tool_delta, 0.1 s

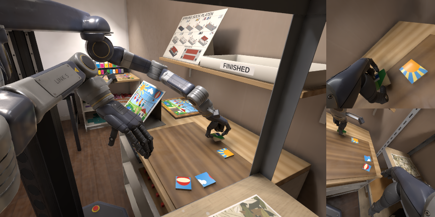R -91 283 400, 0 100 0, 97 0 -26, 96, tips 15 -12 123, 21 106 124, 4 106 125, -13 107 122, -28 104 102. L 256 426 675, 0 100 0, -95 0 -30, 28, tips 17 -18 107, 16 -77 108, 6 -44 66, -10 -40 59, -21 -40 53. Base. Camera 458, 0 39 92, 100 -1 0

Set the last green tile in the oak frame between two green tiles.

R500500500500500500500 L463471499500500520485t500496498i500505498m500500500r499499499l500499499 B500500500
